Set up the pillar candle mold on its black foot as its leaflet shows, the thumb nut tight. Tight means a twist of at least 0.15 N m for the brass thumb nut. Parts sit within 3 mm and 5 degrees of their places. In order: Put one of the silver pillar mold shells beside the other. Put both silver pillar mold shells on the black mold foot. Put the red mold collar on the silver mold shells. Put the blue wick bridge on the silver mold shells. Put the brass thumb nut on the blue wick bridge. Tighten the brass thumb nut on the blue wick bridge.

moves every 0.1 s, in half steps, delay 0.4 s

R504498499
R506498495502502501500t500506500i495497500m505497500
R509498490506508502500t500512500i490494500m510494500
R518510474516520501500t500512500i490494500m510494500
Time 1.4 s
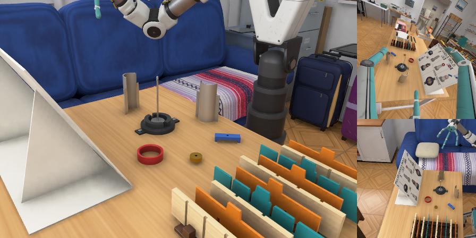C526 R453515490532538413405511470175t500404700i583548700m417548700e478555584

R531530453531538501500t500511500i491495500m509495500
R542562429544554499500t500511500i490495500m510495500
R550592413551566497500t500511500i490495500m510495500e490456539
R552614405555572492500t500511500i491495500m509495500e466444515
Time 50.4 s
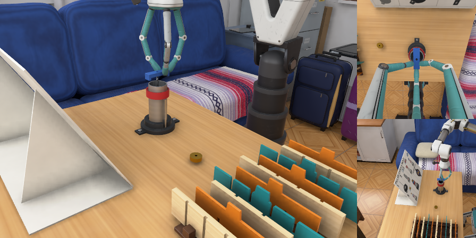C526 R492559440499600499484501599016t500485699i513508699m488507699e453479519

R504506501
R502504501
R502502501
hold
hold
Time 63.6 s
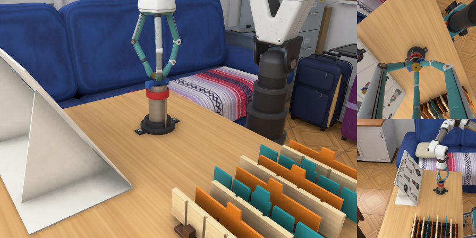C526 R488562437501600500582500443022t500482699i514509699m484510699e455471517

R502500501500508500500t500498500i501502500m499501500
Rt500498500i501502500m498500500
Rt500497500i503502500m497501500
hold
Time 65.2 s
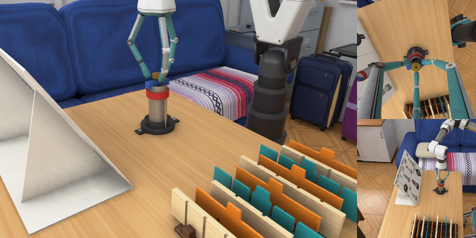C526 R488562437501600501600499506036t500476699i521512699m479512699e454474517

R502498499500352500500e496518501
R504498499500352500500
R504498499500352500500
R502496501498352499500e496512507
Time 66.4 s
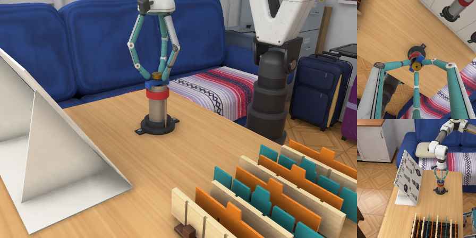C526 R488561437500600500422500563036t500476699i521512699m479512699e452481518

R502498501500354500500e496514507
R502498501500354500500
R502498501500352500500
R504498499500352500500t500505500i496498500m504498500e499506502
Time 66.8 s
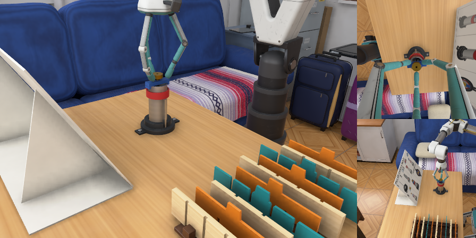C526 R488561437500600500403500474036t500476699i521512699m479512699e452484517

R504498499500352500500t500509500
R502496499499376502500t500504500m504498500
R502498501499420502500t500499500i496498500m504497500
Rm504497500
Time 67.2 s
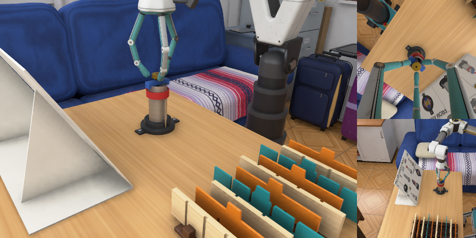C526 R488561437500600500454500411034t500477699i520511699m479512699e452486518

Rt500502500i499499500m502499500
Rt500507498i493496497m506497497
Rt500510497i489494496m510495496
R504498499500508500500i489493496m511494496
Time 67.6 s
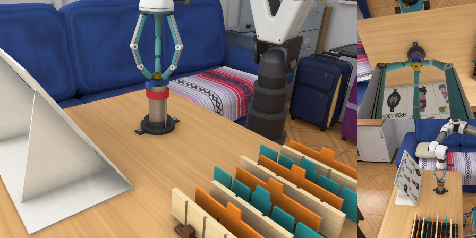C526 R488561437500600499506499400026t500479699i517510700m484509700e452486518

R504498499500546500500
R504498499500592500500
R504498499500624500500t500508498
R504498499500640500500i488495496m510493496e499492504
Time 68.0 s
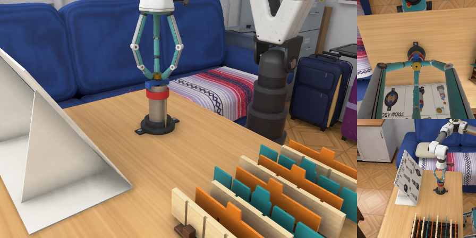C526 R488561437500600500507500400023t500482699i516510699m485509699e452486518

R504498499500646500500t500509498i487494496m511492496
R504498499500648500500t500510497i486493495m513491495
R502498499498648499500t500511497i485492495m514491495e501488504
R502498499498646499500i485493495
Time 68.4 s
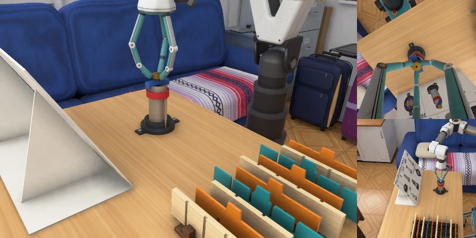C526 R488561437499600500459500409023t500482699i516509699m485509699e452486518

R502498499498646499500
R502498499500648500500
R502498499500648500500
R502498499500648500500e501488502
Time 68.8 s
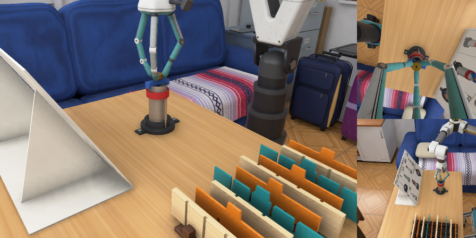C526 R488561437500600500402500478023t500482699i515509699m485509699e452484518

R502498499500648500500
R502498499500648500500
R502498499500648500500
R502498499499648502500
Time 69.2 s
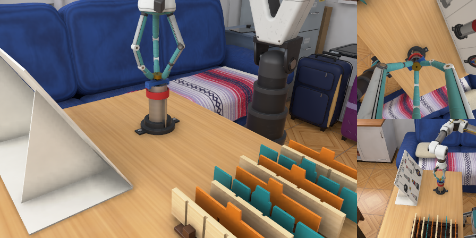C526 R488561437500600500418500557023t500482699i515510699m485509699e452482518

R502498499499648502500
R502498499500648500500e503478505
R502498501500648500500
R502498501500646500500
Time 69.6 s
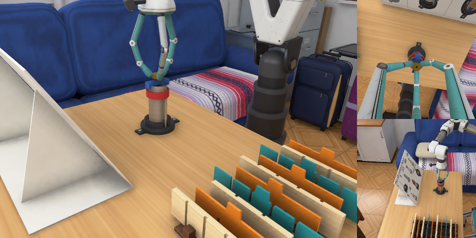C526 R488561437500600500487500599023t500483699i515510699m485509699e453480517

R504498501500646500500
R502498499500648500500
R504498501500648500500e503482505
R504498499500648500500
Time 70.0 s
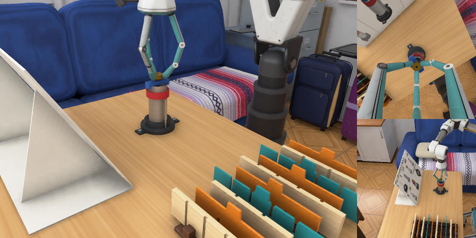C526 R488561437500600500565500576023t500483699i515510699m485509699e453477517

R504498499500648500500
R504498499500648500500
R504498501500648500500i484494495
R504498501500640500500t500508497i488495496m510493496e506478502
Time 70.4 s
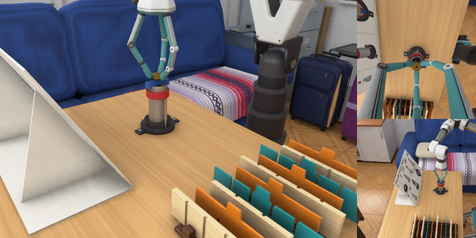C526 R488561437500600500600500504022t500483699i515510699m485509699e454474517

R502498499500602500500t500503499i496498499m504498499
R502498499500560500500t500499500i501500500m500501500
Rt500499500i502501500m499501500
Rt500498500m498501500
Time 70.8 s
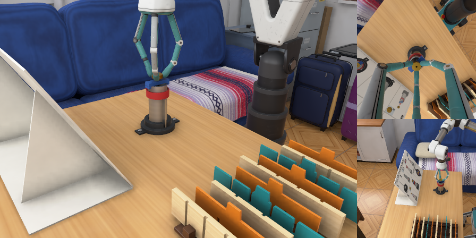C526 R488561437500600500571500429023t500482699i515510699m485509699e455471517

Rt500498500i502502500m498501500
Rt500497500i503502500m497501500
Rm497501500
Rt500498500m497501500
